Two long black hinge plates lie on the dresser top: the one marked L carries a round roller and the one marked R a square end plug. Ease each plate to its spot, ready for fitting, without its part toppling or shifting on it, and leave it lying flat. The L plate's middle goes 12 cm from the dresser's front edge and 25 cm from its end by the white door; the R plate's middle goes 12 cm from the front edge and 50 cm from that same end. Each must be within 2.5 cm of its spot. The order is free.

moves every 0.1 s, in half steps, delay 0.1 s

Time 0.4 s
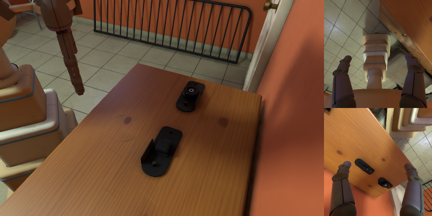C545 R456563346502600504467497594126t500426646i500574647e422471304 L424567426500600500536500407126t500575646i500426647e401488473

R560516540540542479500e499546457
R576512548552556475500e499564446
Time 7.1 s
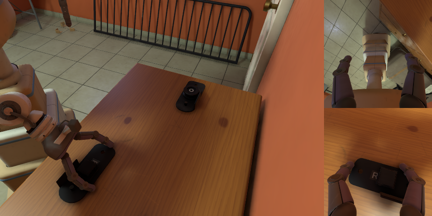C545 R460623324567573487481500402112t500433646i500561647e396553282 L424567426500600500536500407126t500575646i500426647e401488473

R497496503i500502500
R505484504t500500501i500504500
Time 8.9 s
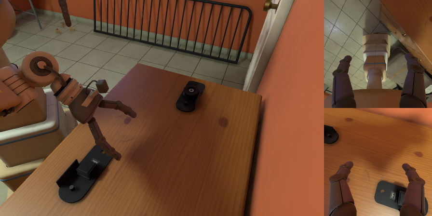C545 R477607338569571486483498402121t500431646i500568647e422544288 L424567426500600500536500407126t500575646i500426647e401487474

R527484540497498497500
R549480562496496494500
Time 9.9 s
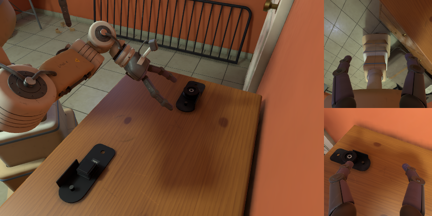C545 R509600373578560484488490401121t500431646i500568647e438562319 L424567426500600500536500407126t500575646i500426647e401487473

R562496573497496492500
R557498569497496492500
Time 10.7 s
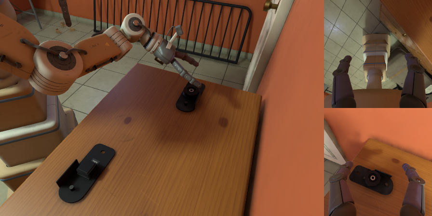C545 R527600393583554486492486401121t500431646i500568647e442565347 L424567426500600500536500407126t500575646i500426647e401487473

R537530521499502504500
R542546525500502504500t500501500i500499500
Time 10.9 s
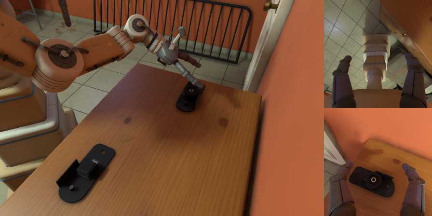C545 R530603394582555484491486401119t500432646i500567647e442565349 L424567426500600500536500407126t500575646i500426647e401487473

R539556521t500501500i500499500
R528558517501500503500t500499500
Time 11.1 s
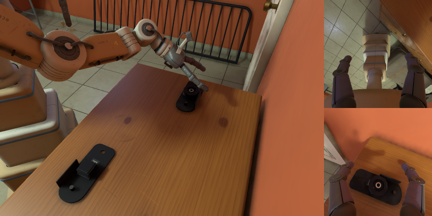C545 R536609397581556484490486402117t500433646i500567647e441565358 L424567426500600500536500407126t500575646i500426647e401487473

R517554513501500503500t500500499e499462581
R505542508501498503500t500500499e498458572
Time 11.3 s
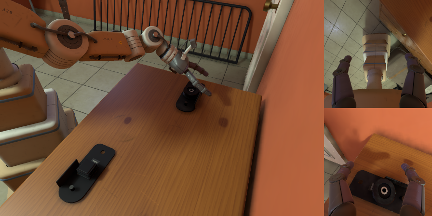C545 R539616399580557484490486402117t500433646i500566647e441562366 L424567426500600500536500407126t500575646i500426647e401487473

R498524499t500501500e497462559
R493512497502500501500e499476532
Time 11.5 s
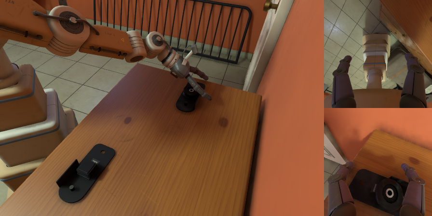C545 R540620400580558484491486401116t500433646i500566647e440558374 L424567426500600500536500407126t500575646i500426647e401487473

R489508494e505496498
R483508494e506518466
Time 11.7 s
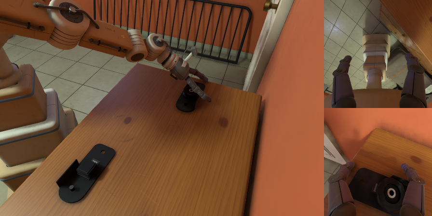C545 R539621400580558485490487401115t500434646i500566647e440555378 L424567426500600500536500407126t500575646i500426647e401487473

R479506488t500499500e505534448
R478504485e498532454
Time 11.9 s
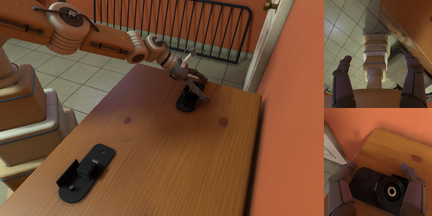C545 R539622400580557485490489401116t500434646i500566647e441557375 L424566426500600500536500407126t500575646i500426647e401487473

R477502487e497524469
R478502490e496516481
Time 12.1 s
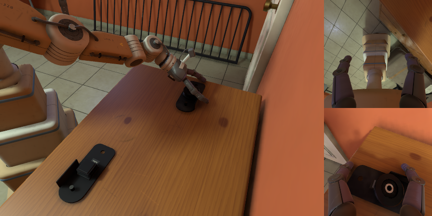C545 R537622399580558485490489401118t500432646i500566647e441561369 L424567426500600500536500407126t500575646i500426647e401487473

R478502491494500504500i500501500e496512488
R474502490493500506500t500502501e495514485
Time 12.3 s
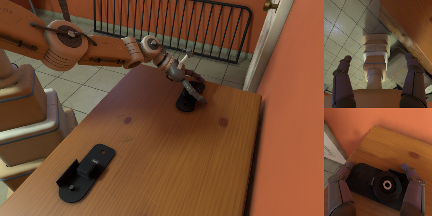C545 R536622398580558485490489401118t500432646i500566647e441563365 L424567426500600500536500407126t500575646i500426647e401487473

R466502487495502507500e491520477
R456504486496502509500e491522467
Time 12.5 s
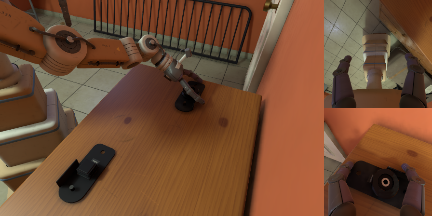C545 R533621397579559485490488401119t500432646i500567647e440564363 L424567426500600500536500407126t500575646i500426647e401487473

R447504482498502510500t500503501
R436502478498504512500
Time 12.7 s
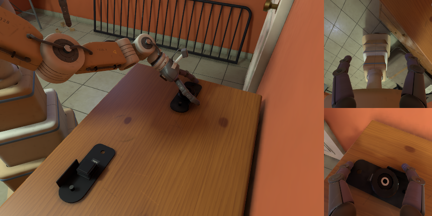C545 R529621396577562484489488401119t500431646i500567647e439567359 L424567426500600500536500407126t500575646i500426647e401488473

R428502475496504516500t500504501
R428502477496504516500i500499500
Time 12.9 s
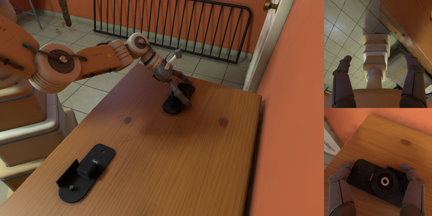C545 R522621394574565484488489401119t500432646i500567647e438570353 L424567426500600500536500407126t500575646i500426647e401488473

R426502476496504516500
R424502475498504516500
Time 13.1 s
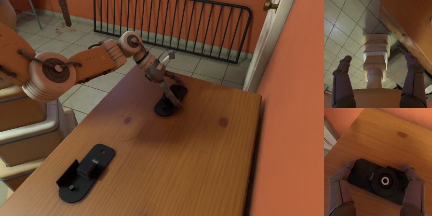C545 R514621391570569483487488401118t500432646i500567647e436572347 L424567426500600500536500407126t500575646i500426647e401488473

R424502473498504516500t500504500
R426502474496504516500
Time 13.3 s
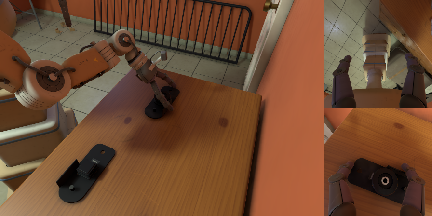C545 R507621389566573483487489402117t500432646i500566647e434574343 L424567426500600500536500407126t500575646i500426647e401488473

R428502477496502516500
R431502478496502516500t500503501
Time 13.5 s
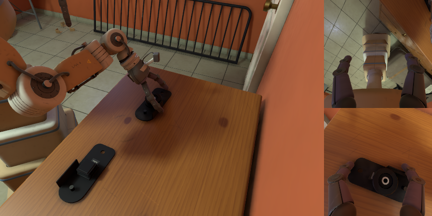C545 R499621386562576482486489402116t500433646i500566647e432575339 L424567426500600500536500407126t500575646i500426647e401488473

R438502478496502516500
R447502482497502514500
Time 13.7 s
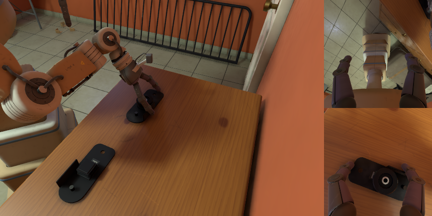C545 R492621384558579482486488402117t500433646i500566647e431576335 L424567426500600500536500407126t500575646i500426647e401488473

R458504486496502509500
R469504491495502507500
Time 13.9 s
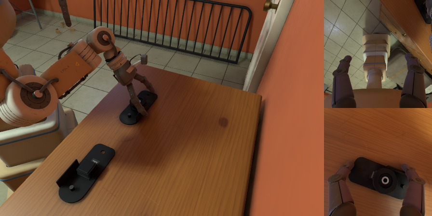C545 R488621383555582482486489402117t500433646i500566647e429576333 L424567426500600500536500407126t500575646i500426647e401488473

R478504491
hold
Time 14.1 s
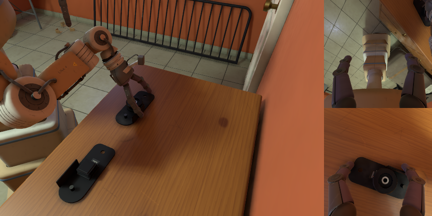C545 R486621382554582482485488402117t500433646i500566647e429576332 L424567426500600500536500407126t500575646i500426647e401488473

hold
hold
R501494498t500495502i500509500
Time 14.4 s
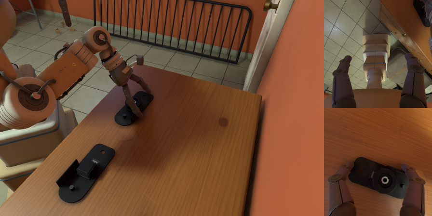C545 R485621382554582482485488402117t500433646i500566647e429576331 L424567426500600500536500407126t500575646i500426647e401488473

R510482502t500494501i500510499
R521460508496498499500t500494500i500506499
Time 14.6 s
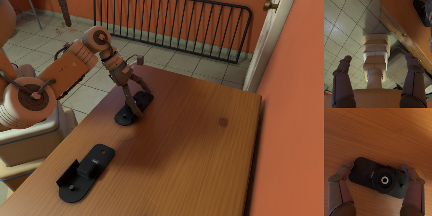C545 R485621382553583482485488402121t500431646i500569647e429576331 L424567426500600500536500407126t500575646i500426647e401488473

R527440513497498492500
R529422513497496484500i500499500e531472503
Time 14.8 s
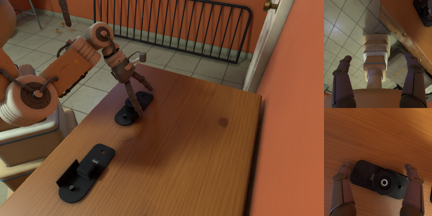C545 R488617382554582481486487402126t500426647i500575646e430575333 L424567426500600500536500407126t500575646i500426647e401488473

R531408514497494480500e535466498
R528412511497494480500
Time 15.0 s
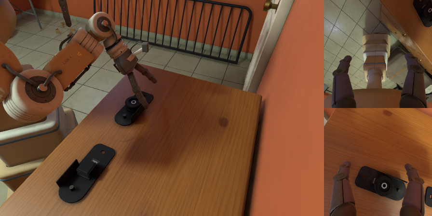C545 R491609384558579481486487402126t500425646i500575646e434572333 L424567426500600500536500407126t500575646i500426647e401487473

R522426510496496481500
R512454507498498489500
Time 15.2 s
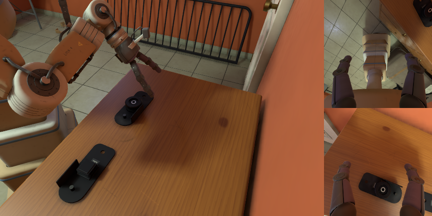C545 R495599385565574482488486402126t500425646i500574646e438568333 L424567426500600500536500407126t500575646i500426647e401487473

R503482503
hold
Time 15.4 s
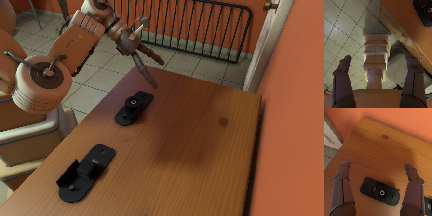C545 R497594386568571482488486402126t500425646i500574646e440565333 L424567426500600500536500407126t500575646i500426647e401487473

hold
hold
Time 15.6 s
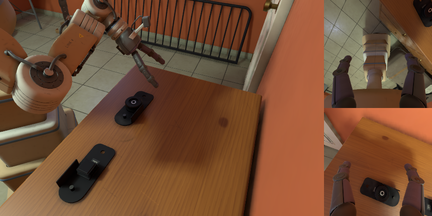C545 R497594386568571482488486402126t500425646i500574646e440565333 L424567426500600500536500407126t500575646i500426647e401487473

hold
R495496502
R493494502
R495494502
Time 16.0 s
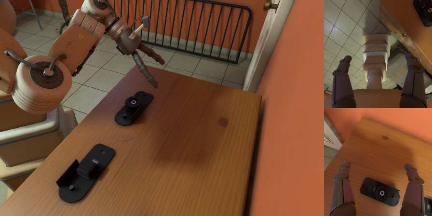C545 R497594386568571482488486402126t500425646i500574646e440565333 L424567426500600500536500407126t500575646i500426647e401487473

hold
hold
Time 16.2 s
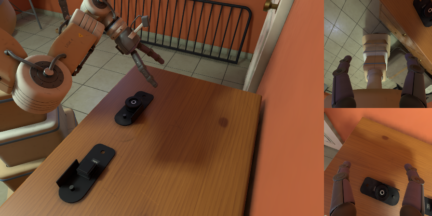C545 R497593386568571482488486402126t500425646i500574646e441565333 L424567426500600500536500407126t500575646i500426647e401487473

hold
hold
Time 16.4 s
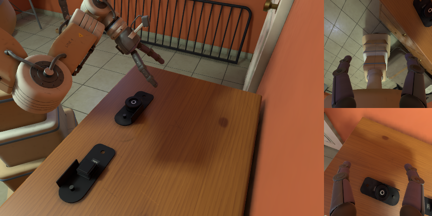C545 R497593386568571482488486402126t500425646i500574646e441565333 L424567426500600500536500407126t500575646i500426647e401487473

hold
hold
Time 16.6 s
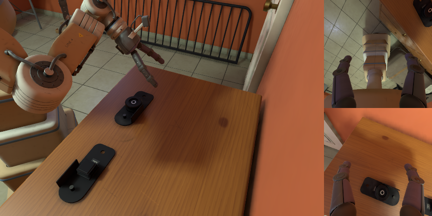C545 R497593386568571482488486402126t500425646i500574646e441565333 L424567426500600500536500407126t500575646i500426647e401487473

hold
hold
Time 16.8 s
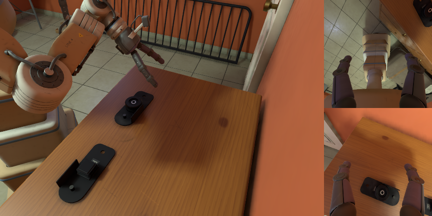C545 R497593386568571482488486402126t500425646i500574646e441565333 L424567426500600500536500407126t500575646i500426647e401487473

done
